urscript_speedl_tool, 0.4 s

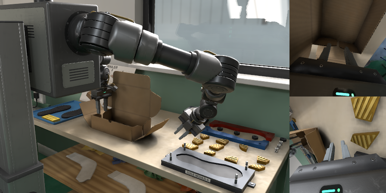R 163 488 1144, -49 76 42, 64 64 -43, 21. L -230 463 1411, 1 100 1, -61 1 -79, 43. Base. Camera 1346, 0 26 97, 100 -1 0

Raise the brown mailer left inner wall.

speedl(in_tool([0.000, -0.034, 0.033, 0.02, 0.00, 0.02]), a=5) # right
rq_move(199) # right
speedl(in_tool([0.000, 0.000, 0.000, 0.00, 0.00, 0.00]), a=5) # left
rq_move(151) # left
set_base([0.000, 0.000, 0.000])
